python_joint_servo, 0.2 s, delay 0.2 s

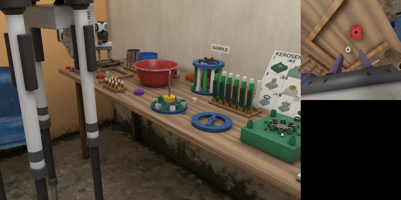R joints -64 91 90 60 88 91 141, 786 360 107, -1 -2 -100, -68 74 -1, 46. Torso joints 645. Base. Camera -674 -963 558, 78 51 -35, 55 -84 0
arm.servo_j([-1.111, 1.583, 1.575, 1.049, 1.538, 1.588, 2.461])
arm.gripper.move(0.046)
torso.move(0.645)
base.move(0.000, 0.000, 0.000)

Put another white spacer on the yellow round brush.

arm.servo_j([-1.099, 1.513, 1.618, 1.027, 1.580, 1.511, 2.466])
